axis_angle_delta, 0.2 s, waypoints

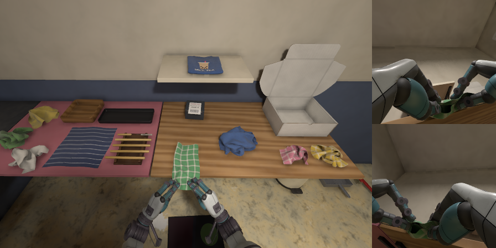R 540 -28 774, 76 65 -6, 4 4 100, 0, tips 21 46 154, 31 63 155, 6 60 154. L 531 50 775, 77 -63 -5, -3 5 -100, 0, tips 21 -46 154, 30 -62 155, 6 -59 154. Base. Head 0 43. Camera 164 0 1505, 73 0 -68, 0 -100 0

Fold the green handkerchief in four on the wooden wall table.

right position: -0.1 0.1 1.1; rotation: 0.18 0.37 0.91 2.7; thumb: 0.1 1.8 -0.6; index: -0.2 -1.2 -0.5; middle: 0.0 -0.3 -0.2
left position: 0.0 0.1 1.1; rotation: -0.19 0.48 -0.86 2.6; thumb: 0.1 -1.9 -0.6; index: -0.1 1.1 -0.4; middle: 0.0 0.3 -0.1
head: -0.1 0.0
